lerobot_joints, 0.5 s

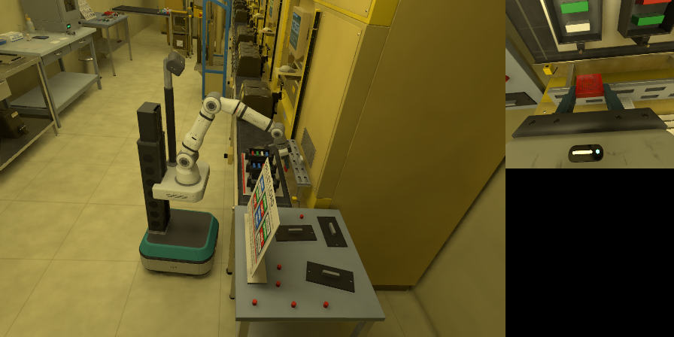R joints 7 17 94 7 48 -16, 650 -54 141, 37 4 -93, -10 100 0, 50. Torso joints 304. Base. Camera 417 -1481 1048, 2 83 -56, 99 4 10
{"j1.pos": 7.0, "j2.pos": 16.8, "j3.pos": 94.4, "j4.pos": 6.6, "j5.pos": 47.5, "j6.pos": -16.3, "grip.pos": 45, "t1.pos": 304.1, "forward.pos": 0.0, "left.pos": 0.0, "turn_left.pos": 0.0}

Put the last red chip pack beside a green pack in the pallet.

{"j1.pos": 12.5, "j2.pos": 2.9, "j3.pos": 116.4, "j4.pos": 10.4, "j5.pos": 40.5, "j6.pos": -24.9, "grip.pos": 38, "t1.pos": 304.1, "forward.pos": 0.0, "left.pos": 0.0, "turn_left.pos": 0.0}
